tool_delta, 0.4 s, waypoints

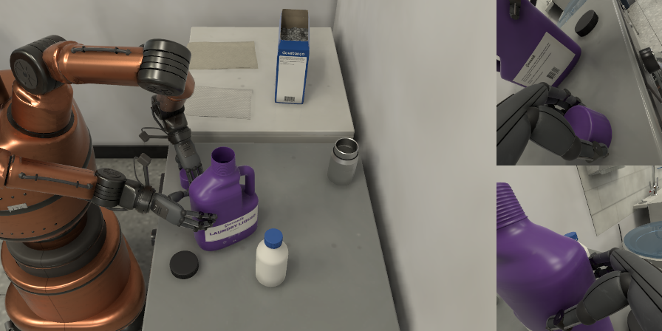R -97 887 699, 80 37 47, 51 1 -86, 78, tips 13 -5 104, 18 86 105, 4 85 105, -11 84 103. L -156 1009 882, -1 100 0, -55 0 84, 50, tips 13 -3 104, 18 -63 105, 3 -67 105, -11 -63 102. Camera 1033, 1 73 68, 100 -1 0

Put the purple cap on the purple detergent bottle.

R500499502500500500485t501511501i500491502m500496500r500499500 L492496457500500500485t500484499i499510498m500504500r500503499
